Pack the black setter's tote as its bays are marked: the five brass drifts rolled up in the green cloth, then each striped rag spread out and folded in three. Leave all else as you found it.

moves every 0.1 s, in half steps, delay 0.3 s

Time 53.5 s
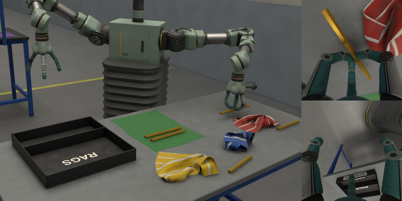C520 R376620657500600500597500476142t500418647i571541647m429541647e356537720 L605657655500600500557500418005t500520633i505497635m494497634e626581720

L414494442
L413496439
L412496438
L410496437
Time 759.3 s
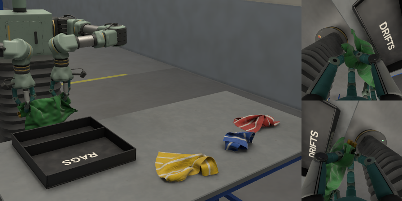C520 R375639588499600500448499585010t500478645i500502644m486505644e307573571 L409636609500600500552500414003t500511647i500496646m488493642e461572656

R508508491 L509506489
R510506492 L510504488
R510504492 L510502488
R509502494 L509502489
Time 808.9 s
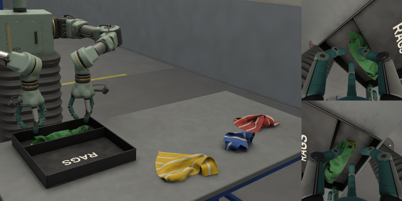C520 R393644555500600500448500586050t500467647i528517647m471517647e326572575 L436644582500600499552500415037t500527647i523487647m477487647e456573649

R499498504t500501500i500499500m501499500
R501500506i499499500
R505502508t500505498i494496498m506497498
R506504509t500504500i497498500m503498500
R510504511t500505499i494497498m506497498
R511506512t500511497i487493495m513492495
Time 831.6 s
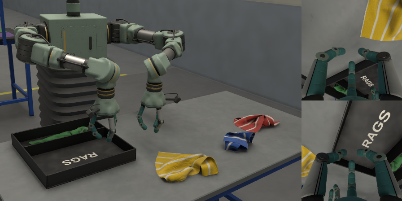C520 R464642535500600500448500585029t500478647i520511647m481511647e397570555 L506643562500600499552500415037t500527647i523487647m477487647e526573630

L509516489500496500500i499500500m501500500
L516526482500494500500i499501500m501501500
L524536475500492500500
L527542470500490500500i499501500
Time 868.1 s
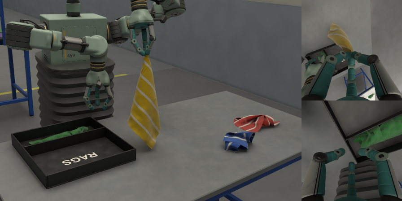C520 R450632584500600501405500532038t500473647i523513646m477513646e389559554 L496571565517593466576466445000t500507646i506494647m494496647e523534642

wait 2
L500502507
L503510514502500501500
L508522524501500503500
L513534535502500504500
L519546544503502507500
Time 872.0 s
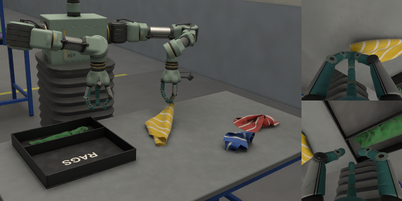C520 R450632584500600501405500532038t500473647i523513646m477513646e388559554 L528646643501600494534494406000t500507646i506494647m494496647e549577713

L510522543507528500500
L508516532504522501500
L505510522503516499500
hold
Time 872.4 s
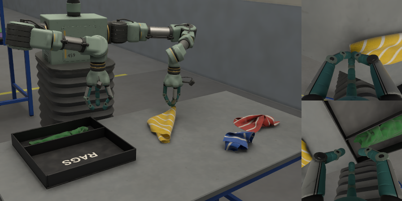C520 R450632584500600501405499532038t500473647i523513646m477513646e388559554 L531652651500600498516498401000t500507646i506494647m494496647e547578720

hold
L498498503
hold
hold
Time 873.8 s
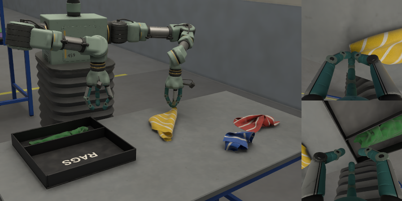C520 R450632584500600501405499532038t500473647i523513646m477513646e388559554 L532654655500600500508500400000t500507646i506494647m494496647e547578722

hold
R504500505498498499500
R512502510498496499500t500502499
R529506521500490500500t500501499m501500500
R547510531500484500500t500501500i500500501
R565516543500478500500
R579520551498474499500t500499500m499500500
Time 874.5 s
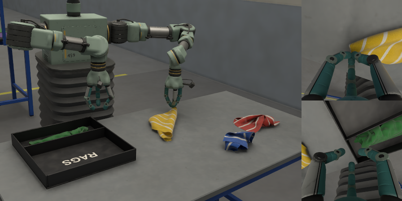C520 R452632585500600500405500531037t500474647i523513646m477513646e391559554 L532654655500600500507500400000t500507646i506494647m494496647e547578721

R587522557498472499500t500504499i495497498m504497499
R591524559498470499500t500501500i499499500m501499501
R591524559500470500500
R589526558500470500500m499501501
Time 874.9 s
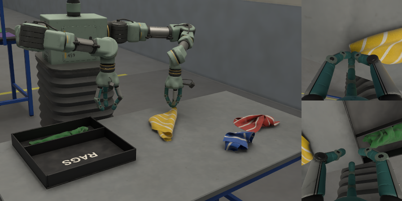C520 R461635590500600500402500521037t500474647i523513647m477513646e401560557 L532654655500600500507500400000t500507646i506494647m494496647e547578721

R588526559501470498500i500501500
R588528559499468497500
R588528559499468497500
R587528561498468499500
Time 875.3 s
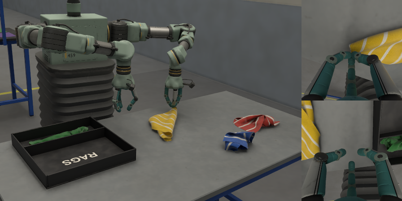C520 R476639600499600500400499504034t500475647i522512647m478512647e417563566 L532654655500600500508500400000t500507646i506494647m494496647e547578721

R587528561500470500500
R584530557501470498500
R566530545501478498500m501500500
R546530532e538546551 Le501498498
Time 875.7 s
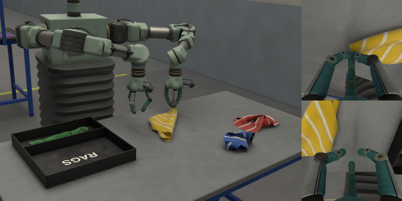C520 R493645610499600500401499484034t500475647i522513647m478513647e434568581 L532654655500600500507500400000t500507646i506494647m494496647e547578721

R532528523499494497500e521582533
R521526516e509610523
R512520510e500624522
R505512503e497596519
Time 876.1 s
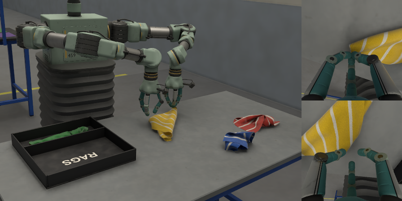C520 R503650617499600500404499473034t500475647i522513647m478513647e441572589 L532654655500600500508500400000t500507646i506494647m494496647e547578721

hold
hold
hold
hold
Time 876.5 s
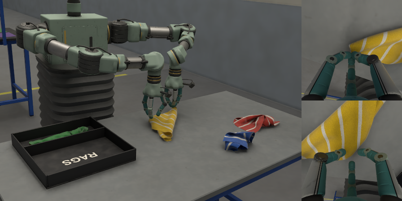C520 R506653619500600500404500472034t500475647i522513647m479513647e441590592 L532654655500600500507500400000t500507646i506494647m494496647e547578721

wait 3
R496496499
hold
R494496498
hold
hold
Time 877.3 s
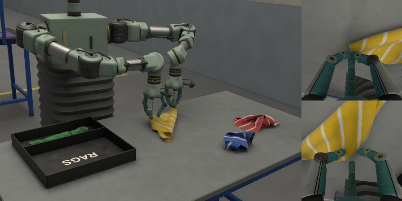C520 R507654619500600500404500472034t500475647i522513647m479513647e441592592 L532654655500600500507500400000t500507646i506494647m494496647e547577721

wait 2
L497498498
R492498497 L495498497 B500502501
R487498494 L491496492 B500504502
R485498490500502500500 L488496490500502500500 B500506503
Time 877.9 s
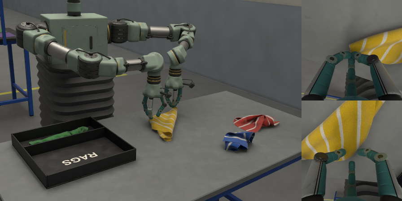C520 R506654619500600500404500472034t500475647i522513647m479513647e441592592 L532654655500600500507500400000t500507646i506494647m494496647e547577721

R480498487 L484498485 B499507504
R476496482500504500500 L477498480 B499508505
R469496478 L473498475500504500500 B499510505
R465496473 L469496470 B499512506
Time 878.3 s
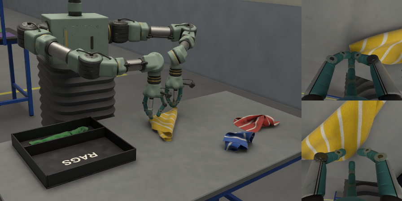C520 R507654619500600500404500472034t500475647i522513647m479513647e441593592 L532654655500600500508500400000t500507646i506494647m494496647e548577721

R462498470500504500500 L467496467500504500500e512500448 B499513507
R460498469 L465496465500504500500e513494444 B499514507
R457498467500504500500 L462496463e510500437 B499515507
R454496465500504500500 L461496461500504500500e511498438 B499515508
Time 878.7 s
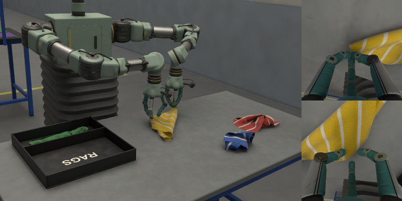C520 R507654619500600500404500472034t500475647i522513647m479513647e443593590 L533654655500600500508500400000t500507646i506494647m494496647e553578720

R452496464500504500500 L458498458500504500500e509504432 B499515509
R451498461500506500500 L456498457500506500500 B499516509
R451496461 L456496457 B499517509
R451498461500506500500 L458498458500506500500 B499517509
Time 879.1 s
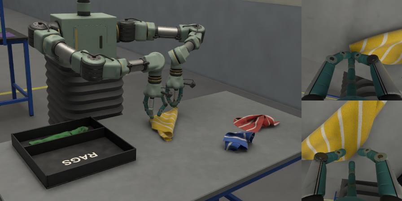C520 R507654620500600500404500472034t500475647i522513647m479513647e444593587 L533654656500600500508500400000t500507646i506494647m494496647e559578718

R453498462 L458498458 B499516508
R453498462500504500500 L458496458500504500500 B499515508
R453496462500504500500 L458496458498504499500 B499515508
R454496465500504500500e462508470 L460496462498504499500 B499514508
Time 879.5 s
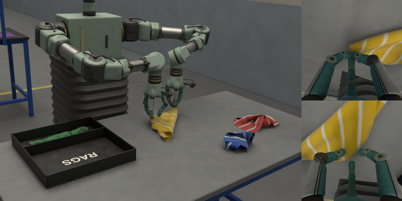C520 R507654620501600500404501472034t500475647i522513647m479513647e446594585 L533654656500600500508500400000t500507646i506494647m494496647e565578715

R459496468499504502500 L464498464500504500500 B499513507
R461498472499504502500 L466498468500504500500 B499512506
R465498473500504500500 L469498470500504500500 B499511506
R469498478 L473498475 B500510505
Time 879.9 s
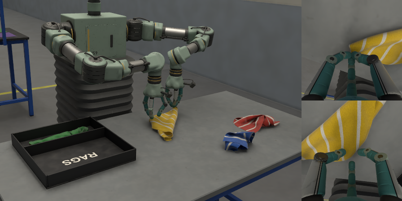C520 R507654619501600500404500472034t500475647i522513647m479513647e447595583 L533654655500600500508500400000t500507646i506494647m494496647e571580712

R473498480500502500500 L476496478 B500508504
R479498484500502500500 L481496481500502500500 B500506503
R483498486 L485496486 B499504503
R487496491 L487496491 B499503502
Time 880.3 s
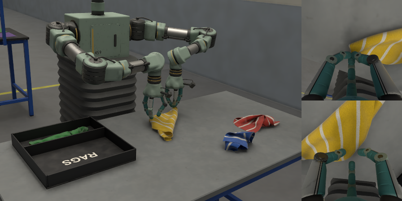C520 R507654619500600500404500472034t500475647i522513647m479513647e447595582 L532654655500600500508500400000t500507646i506494647m494496647e573580710

hold
hold
hold
hold
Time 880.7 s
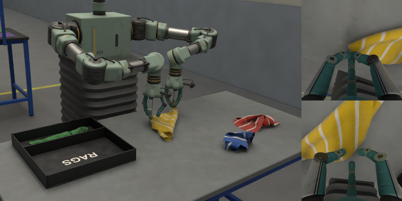C520 R506654619500600500404500472034t500475647i522513647m479513647e446595581 L532654655500600500507500400000t500507646i506494647m494496647e574581708

R499502502
R498506503
R499516504
R501524503
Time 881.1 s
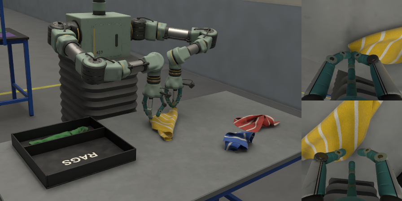C520 R506654619500600500404500472034t500475647i522513647m479513647e446595581 L532654654500600500507500400000t500507646i506494647m494496647e574581708

R502530504
R502530504
R501524503
R501518503
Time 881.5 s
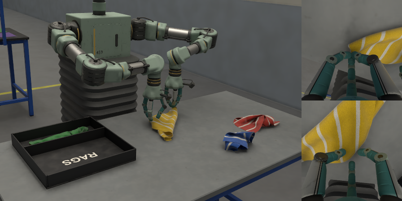C520 R506657619500600500404500472034t500475647i522513647m479513647e447596582 L532654654500600500507500400000t500507646i506494647m494496647e574581708

hold
hold
hold
hold
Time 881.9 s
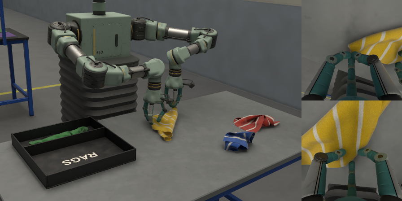C520 R507661619500600500404500472034t500475647i522513647m479513647e447599583 L532654654500600500507500400000t500507646i506494647m494496647e574581708

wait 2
R497500501
R497502501
R497504501
hold
R497502501
R497504501t500504500i496498500m504497500
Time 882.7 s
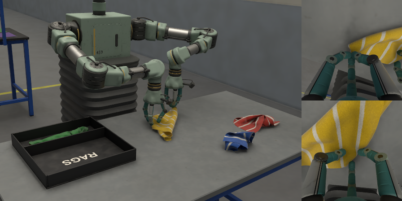C520 R507662619500600500404500472034t500475647i522513647m479513647e447600583 L532654654500600500507500400000t500507646i506494647m494496647e574581708

Rt500505500i496497500m505497500
Rt500505500i496497500m505497500
Rt500505500i496497500m505497500
R497500501t500505500i495497500m505497500
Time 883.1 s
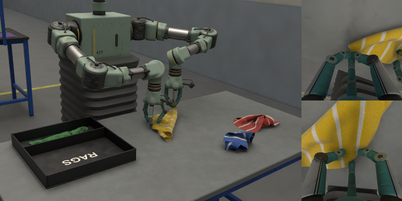C520 R507662619500600500404500472032t500476647i521513647m479512647e447600583 L532654654500600500507500400000t500507646i506494647m494496647e574581708

Rt500505500m505497499
R496502499t500505500i495497500m506496499
Rt500506500i495497500
Rt500506500i495497500m505496500
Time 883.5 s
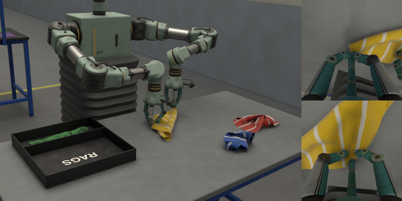C520 R507663620500600500404500472019t500482647i515509647m485509647e447600583 L532654654500600500507500400000t500507646i506494647m494496647e574581708

Rt500501499i494497499m505496499
Ri494497499m506495499
Ri494497499m503497499
R497502501i494497499
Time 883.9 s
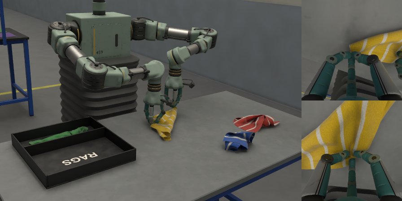C520 R507663619501600500404501472012t500485648i512507647m489508648e447600583 L532654654500600500507500400000t500507646i506494647m494496647e574581708

Rt500507497i492496495m509494494
Rt500516492i481490486m521488485
Rt500524486i472484476m531483475
Rt500523485i471484474m532482473
Rt500522487
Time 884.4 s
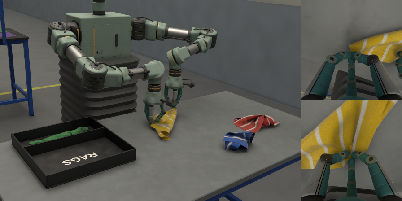C520 R507663619500600500404500472006t500486646i507504647m491505647e447600583 L532654654500600500507500400000t500507646i506494647m494496647e574581708

Ri472485475m530483474
R497502501
Rt500521487
hold
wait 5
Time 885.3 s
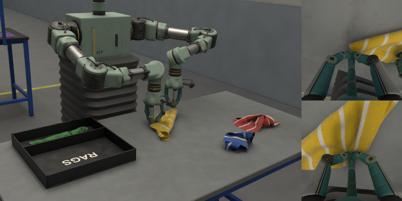C520 R507663619500600500404500472001t500490645i506502646m493504646e447601583 L532654654500600500507500400000t500507646i506494647m494496647e574581708

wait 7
R497496501
R497492501
R499482502502500501500
R499470502
R501460503
R499456502500498500500
R499456502
R499456502
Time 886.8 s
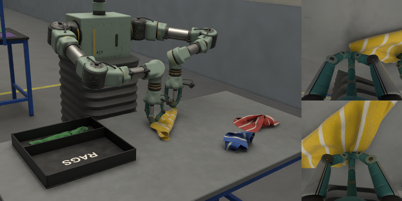C520 R507660620500600500404500472001t500490645i506502646m493504646e447598583 L532654654500600500507500400000t500507646i506494647m494496647e574581708

R501456503
R501460503
R499468502
R497476501
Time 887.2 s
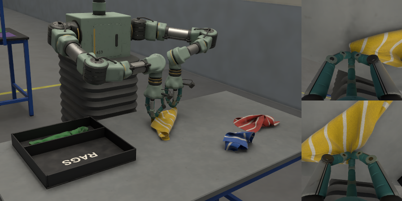C520 R508654620500600500404500472001t500490645i506502646m493504646e448595582 L532654654500600500507500400000t500507646i506494647m494496647e574581708

hold
R497492501
hold
hold
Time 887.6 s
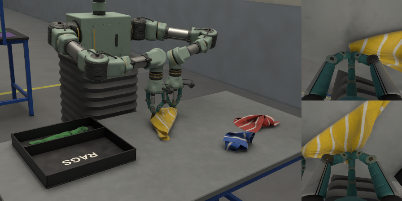C520 R508649620500600500404500471001t500490645i506502646m493504646e449591582 L532654654500600500507500400000t500507646i506494647m494496647e574581708

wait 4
R494492501 L496490499
R491484499 L494482498
R485470497 L490464493498502499500
R479458496498500499500 L487448491
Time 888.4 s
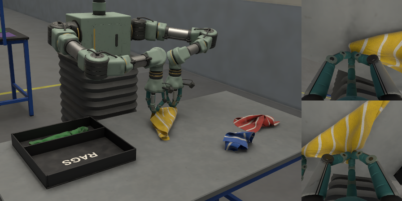C520 R508648620500600500404500471001t500490645i506502646m493504646e449590582 L532654654500600500507500400000t500507646i506494647m494496647e574581708

R473444494497500498500 L482432488497504498500
R469436492 L479420484498504496500
R465430492497502498500e479464481 L478414483498506496500
R464428493497502498500e479462484 L478412483498504496500
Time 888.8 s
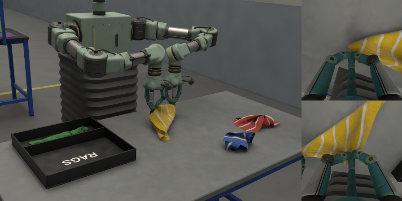C520 R506644619500600500404500471001t500490645i506502645m493504646e448588581 L531649653500600499507499400000t500507646i506494647m494496647e574578707

R464428493495500497500e479460484 L478412483497504498500
R465428492495500497500e478450483 L478410483495504497500
R464430493497502498500 L475412484497506498500
R464428493497504498500 L475412484496506495500
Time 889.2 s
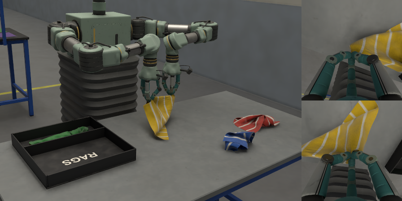C520 R501633618501600498404501472001t500490645i506502645m493504646e445581578 L528635651502600498504498400000t500507646i506494647m494496647e573571704

R463426495498504496500 L474410481
R461428494496504495500 L474412481498504496500
R460430495495506497500 L473412480497506498500
R461430494 L473414480495506497500
